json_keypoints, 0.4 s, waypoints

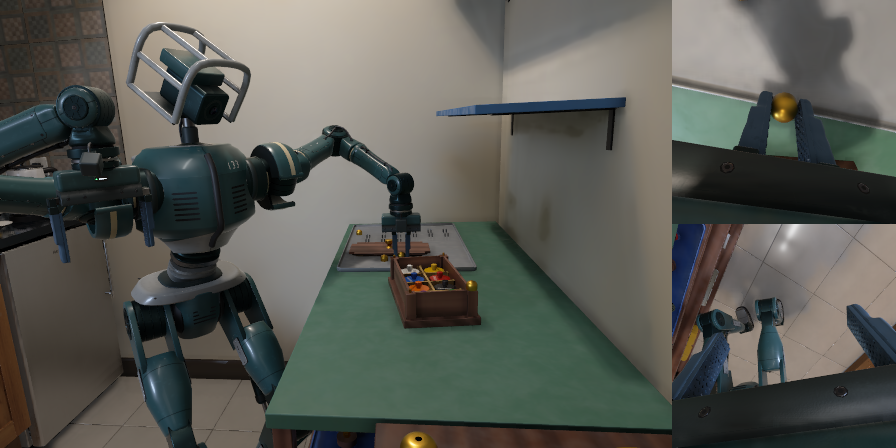R 371 -272 270, 0 0 -100, 0 -100 0, 110. L 205 529 50, 0 0 -100, 70 72 0, 23. Base. Camera 1141 -403 443, -78 58 -22, 60 79 -5
{"right": {"points": [371.3, -272.5, 389.9, 371.4, -207.5, 269.9, 371.3, -337.5, 269.9]}, "left": {"points": [205.2, 528.7, 169.7, 220.1, 544.0, 49.7, 190.2, 513.3, 49.7]}, "base": [0.0, 0.0, 0.000]}

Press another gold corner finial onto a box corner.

{"right": {"points": [371.6, -272.5, 390.0, 371.6, -207.5, 270.0, 371.5, -337.5, 269.9]}, "left": {"points": [315.1, 428.4, 231.2, 322.0, 435.6, 111.2, 308.8, 420.6, 111.2]}}
